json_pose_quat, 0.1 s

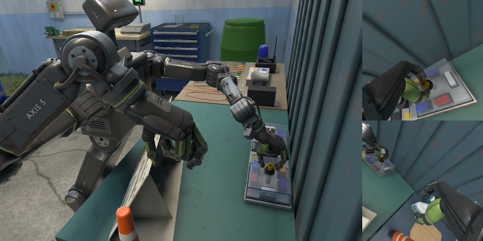R 403 -420 382, 0 0 -100, 97 26 0, 46, tips 15 16 124, 24 77 126, 6 77 125, -10 40 66, -21 39 59. L 595 -21 99, 0 -1 -100, -99 -11 0, 32, tips 15 -23 124, 24 -70 125, 7 -70 125, -10 -40 66, -21 -40 59. Base. Camera 543 -759 660, -30 83 -48, 95 31 -5
{"right": {"position": [0.403, -0.420, 0.382], "rotation": [0.001, 0.608, 0.794, -0.001], "gripper": 0.046, "thumb": [0.015, 0.016, 0.124], "index": [0.024, 0.077, 0.126], "middle": [0.006, 0.077, 0.125], "ring": [-0.010, 0.040, 0.066], "little": [-0.021, 0.039, 0.059]}, "left": {"position": [0.595, -0.021, 0.099], "rotation": [0.004, 0.745, -0.667, 0.003], "gripper": 0.032, "thumb": [0.015, -0.023, 0.124], "index": [0.024, -0.070, 0.125], "middle": [0.007, -0.070, 0.125], "ring": [-0.010, -0.040, 0.066], "little": [-0.021, -0.040, 0.059]}, "base": [0.000, 0.000, 0.000]}

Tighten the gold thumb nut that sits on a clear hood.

{"right": {"rotation": [0.002, 0.608, 0.794, 0.000], "little": [-0.021, 0.039, 0.060]}, "left": {"position": [0.595, -0.021, 0.098], "rotation": [0.002, 0.874, -0.487, -0.003], "ring": [-0.010, -0.040, 0.065], "little": [-0.021, -0.039, 0.059]}}
